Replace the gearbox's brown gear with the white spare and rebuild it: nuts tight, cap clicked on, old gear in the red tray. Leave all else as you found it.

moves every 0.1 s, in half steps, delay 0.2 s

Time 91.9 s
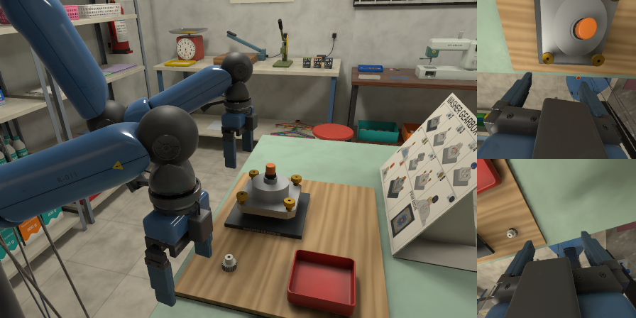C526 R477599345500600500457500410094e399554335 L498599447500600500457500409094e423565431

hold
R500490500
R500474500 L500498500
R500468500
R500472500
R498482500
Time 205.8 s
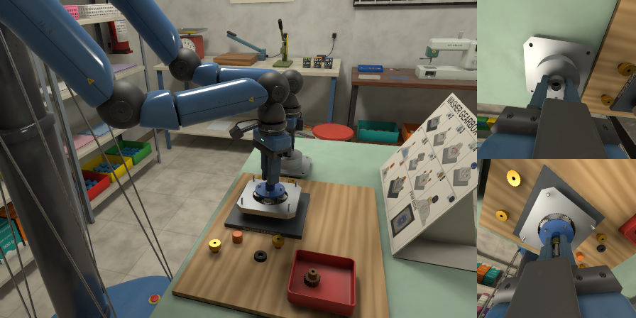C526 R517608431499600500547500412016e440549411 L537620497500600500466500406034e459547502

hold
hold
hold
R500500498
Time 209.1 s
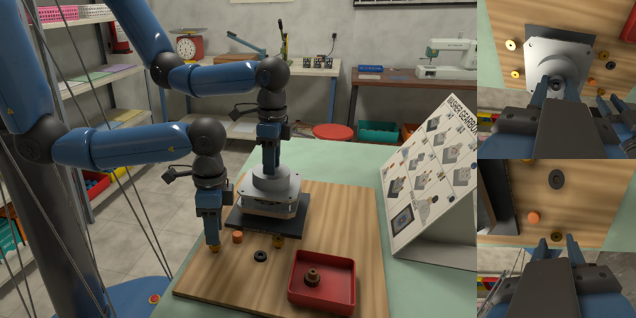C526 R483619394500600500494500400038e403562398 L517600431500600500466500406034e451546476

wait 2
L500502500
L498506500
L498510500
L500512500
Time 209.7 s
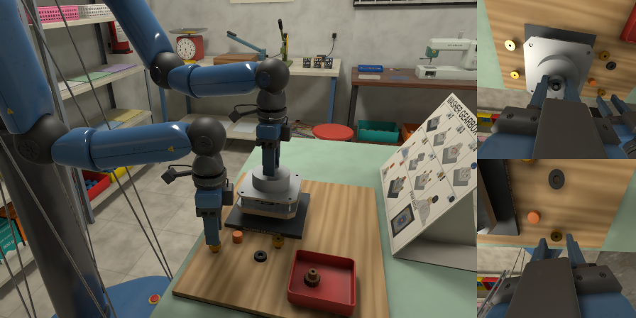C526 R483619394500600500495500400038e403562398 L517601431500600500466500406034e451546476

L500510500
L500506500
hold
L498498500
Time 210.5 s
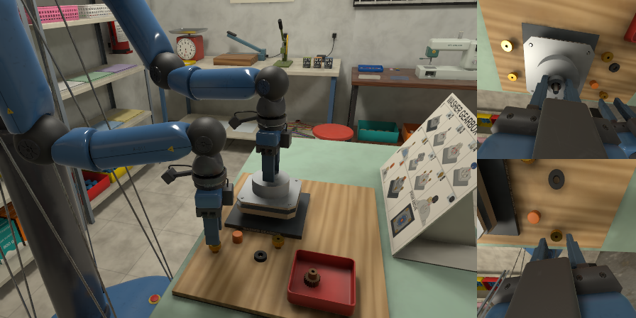C526 R483619394500600500495500400038e403562398 L517604431500600500466500406034e451546476

L498514502
L500508500500500500518
hold
hold
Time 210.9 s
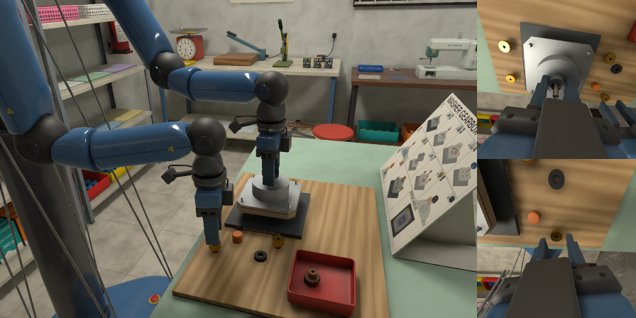C526 R483619394500600500495500400038e403562398 L517607431500600500466500406034e451546476

hold
R500500500
hold
hold
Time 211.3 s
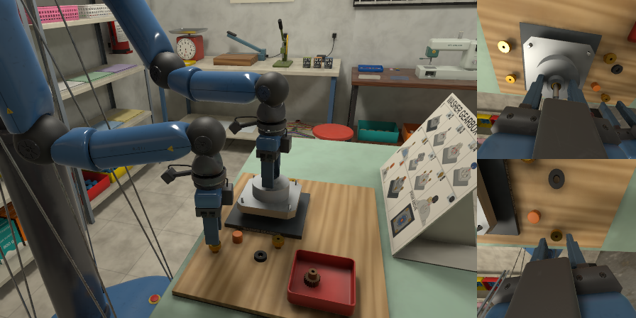C526 R483619394500600500495500400038e403562398 L517608431500600500466500406052e451546476

hold
hold
L498486500
L500468500
L500446500
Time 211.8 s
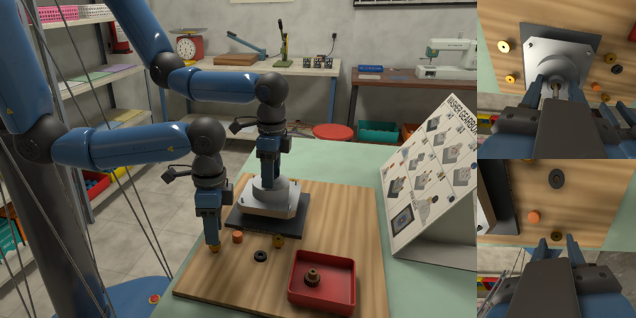C526 R483619394500600500495500400038e403562398 L517607431500600500466500406052e451546476

L500430504500500500486
L507442513
L518468526
L530496547
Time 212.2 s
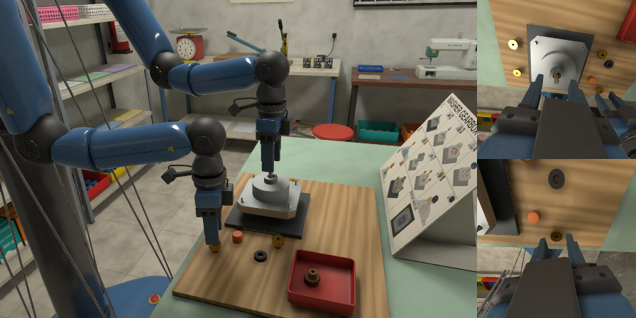C526 R483619394500600500495500400038e403562398 L518595432501600500466500406052e451546476

L542520564
L551544574
L553558579
L547568572
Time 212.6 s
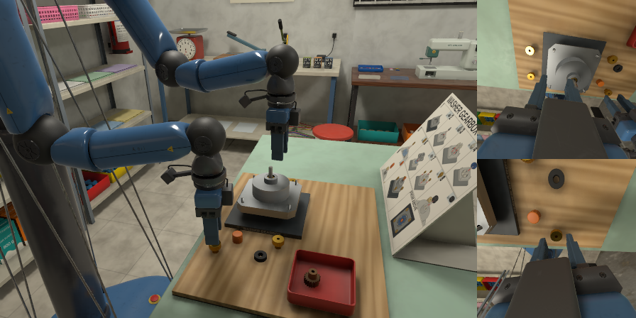C526 R483619394500600500495500400038e403562398 L525596443500600500466500406038e454545480

L539572559
L526568540
L514558523
L507540509
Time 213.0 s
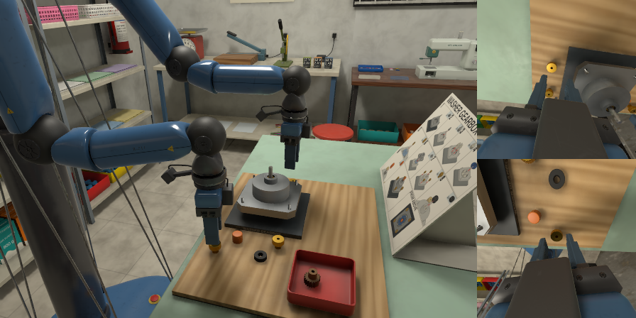C526 R483619394500600500495500400038e403562398 L535611458500600500466500406038e460543486

L502522502
L500510498
hold
hold
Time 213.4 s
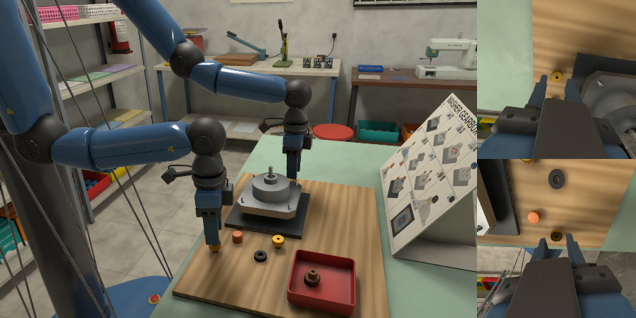C526 R483619394500600500495500400038e403562398 L536619460500600500466500406038e463541486

hold
R500508500 L500508500
R500518500 L500518500
R500530500 L500530500
R500538502500500500462 L500536500500500500462
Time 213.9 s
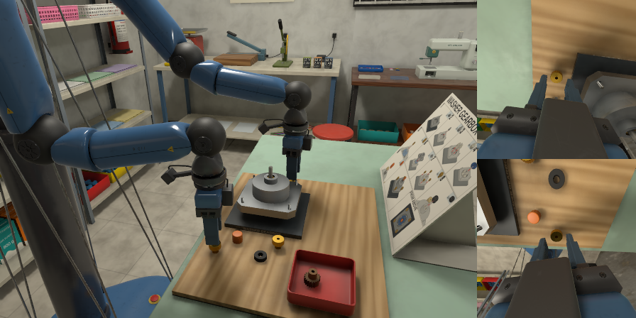C526 R483620394500600500495500400038e403562398 L536620460500600500466500406038e463541486

R498528502 L500526500
R498512500 L500512500
hold
R500500500
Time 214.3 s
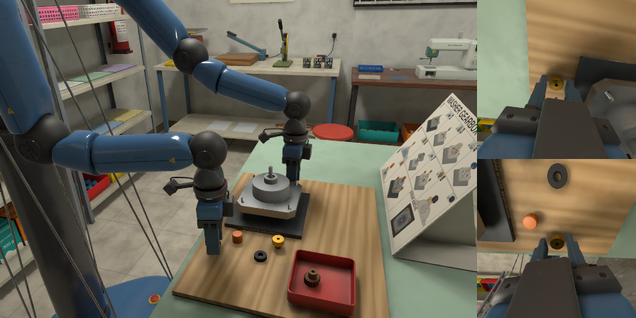C526 R483627394500600500495500400038e404562398 L536627460500600500466500406038e466538485

hold
hold
hold
hold
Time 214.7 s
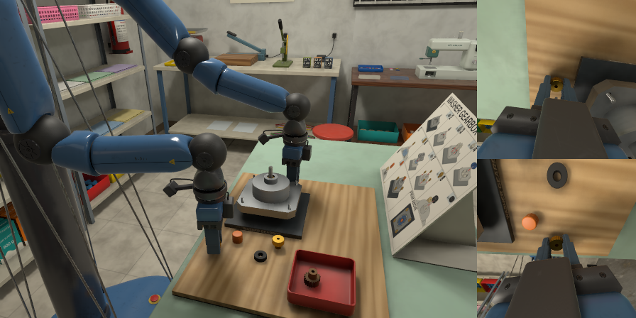C526 R483627394500600500495500400026e404562398 L536627460500600500466500406024e467538485

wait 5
R500494500 L500492500
R500486500500496500500 L500482500500496500500
R500478500500476500500 L498474500500478500500
R500472502500452500500 L498470500500456500500
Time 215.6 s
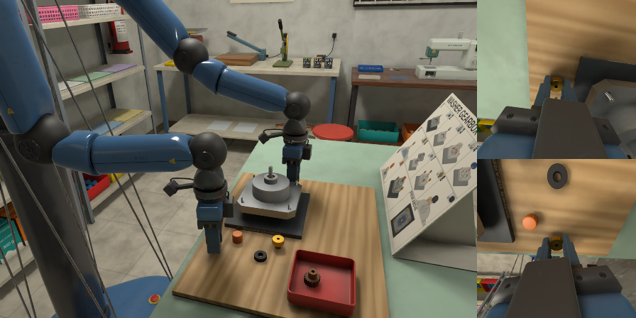C526 R483627394500600500495500400026e404562398 L536626460500600500466500406024e466538485

R503470508500422500500 L500466496500432500500
R509468515500398500500 L499464490500412500500
R516466527500388500500 L498464482500402500500
R521466536498386500500 L500464474498402500500
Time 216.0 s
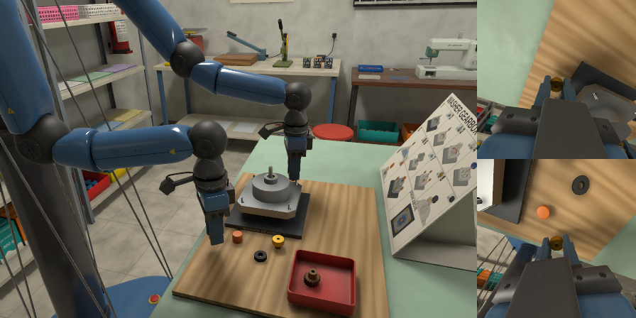C526 R484621395500600500541500409026e404562399 L536619459500600500507500400024e463541486

R526466544500386500500 L499462470498402500500
R526466548500386500500 L497464468500400500500
R526468548500386500500 L497468466500400500500
R529472550500386500500 L499472466500402500500
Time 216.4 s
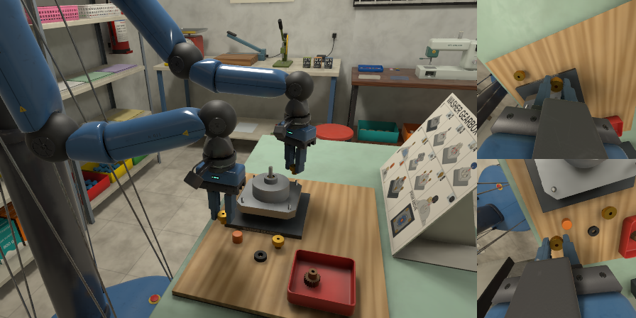C526 R489613404500600500596500473026e408561400 L536611454500600500574500433024e462541484

R529476550500388500500 L497480466498402500500
R526480548500388500500 L499486468498402500500
R524486542500388500500 L499492472500402500500
R519492534502390500500 L498498476500404500500
